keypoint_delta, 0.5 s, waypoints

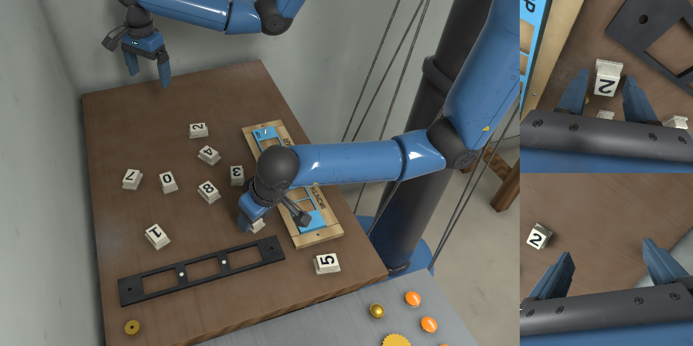R -286 655 924, -2 100 -1, -87 -1 50, 94. L -15 757 545, -21 96 21, -72 0 -69, 48. Base. Camera 782, 0 75 67, 100 0 0

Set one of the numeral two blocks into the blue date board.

R500499500471500517530501483 L500499500521501520477501479 B500499500
